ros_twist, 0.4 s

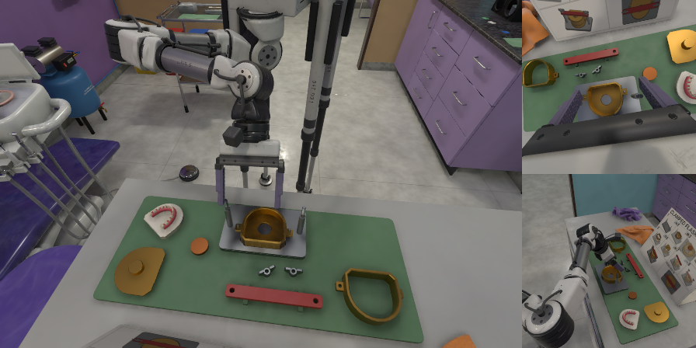R 700 183 154, 53 20 -82, 34 -94 0, 102. Base. Camera 965 336 565, -61 -29 -74, -41 91 -1

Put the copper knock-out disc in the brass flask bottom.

twist: {linear: {x: 0.128, y: -0.155, z: -0.099}, angular: {x: -0.01, y: 0.02, z: 0.26}}
gripper: {position: 0.058}
cmd_vel: {linear: {x: 0.000, y: 0.000}, angular: {z: 0.000}}
